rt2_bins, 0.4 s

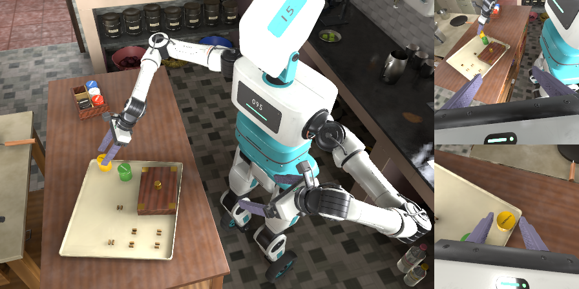R 571 -383 75, 57 -17 -81, -30 -96 0, 66. L 340 234 337, 3 -76 -65, -100 -3 0, 128. Base. Camera 819 601 1164, -44 -52 -74, -79 62 3

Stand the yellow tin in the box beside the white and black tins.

0 132 127 118 128 128 128 166 128 128 128 128 128 128 0 128 128 128
